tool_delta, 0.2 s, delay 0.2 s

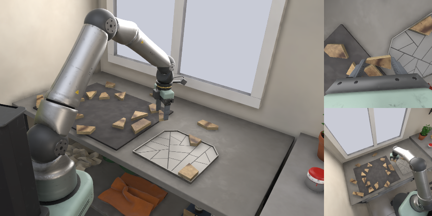R 39 607 1119, 0 100 0, 40 0 -91, 74. Base. Camera 685, 3 46 89, 100 -6 0

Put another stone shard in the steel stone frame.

R539592502500500535490 B500500500
